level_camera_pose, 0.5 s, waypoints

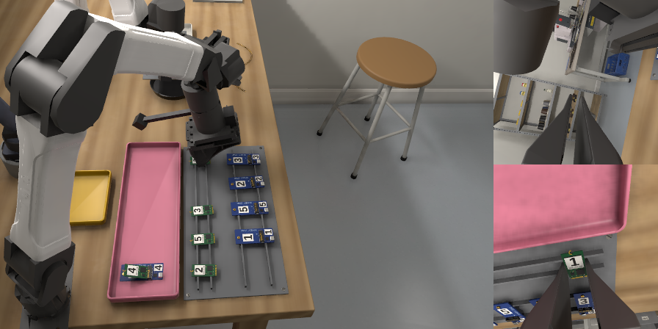R -45 650 570, 24 97 2, -11 1 99, 22. L 19 529 682, 93 5 -37, -8 100 -5, 10. Camera 1466, 6 76 65, 100 -8 0
R489662393524597502489501599022 L505632421593505463492600495010

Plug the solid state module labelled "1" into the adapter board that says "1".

R489659392523597501489502599011 L505632420592505462492600495013
